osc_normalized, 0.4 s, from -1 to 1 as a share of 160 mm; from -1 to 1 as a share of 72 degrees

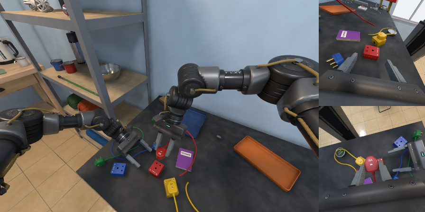R 402 2 992, -43 26 -86, 51 86 0, 37. L 441 90 860, -45 -77 -46, -86 51 0, 81. Base. Camera 136 4 1430, 77 3 -64, 4 -100 0

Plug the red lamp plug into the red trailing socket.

[0.000, 0.000, 0.000, 0.000, 0.000, 0.000, 0.98, 0.002, 0.000, -0.003, 0.000, 0.000, 0.000, -0.48, 0.000, 0.000, 0.000]
